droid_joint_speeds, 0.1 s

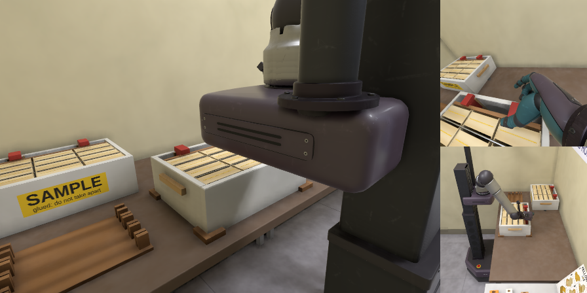R joints 74 62 31 102 47 44 -79, 450 -160 960, 1 76 -65, 100 -2 0, 54, tips 15 -1 124, 15 94 126, 7 43 74, -10 40 66, -21 39 60. Torso joints 796. Base. Camera -186 383 1145, 75 -59 -31, -63 -78 -5

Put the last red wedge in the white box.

[-0.28, -0.43, 0.23, 0.04, 0.16, -0.09, 0.47, 0.43, 0.000, 0.000, 0.000, 0.000, 0.000, 0.000, 0.000, 0.000, 0.000, 0.000, 0.000, 0.000, 0.000, 0.000, 0.000, -0.001, 0.000, 0.000, 0.00]
